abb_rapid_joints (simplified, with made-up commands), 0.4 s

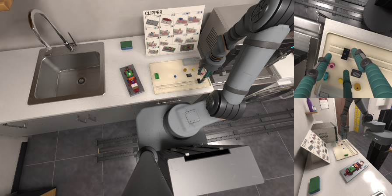R joints 80 -61 29 129 -24 25 -68, 360 -286 74, -1 -11 -99, -86 51 -5, 59. Torso joints 869. Base. Camera -5 160 766, 36 -5 -93, -15 -99 0
MoveAbsJ [80.0,-60.6,29.1,128.6,-23.7,24.8,-68.4], v10, fine, tool0;
g_MoveTo 58.9;
Set_torso [868.6];
Set_base [0.0,0.0,0.0];

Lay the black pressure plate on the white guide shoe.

MoveAbsJ [81.1,-59.9,33.1,127.3,-27.1,21.2,-66.0], v60, fine, tool0;
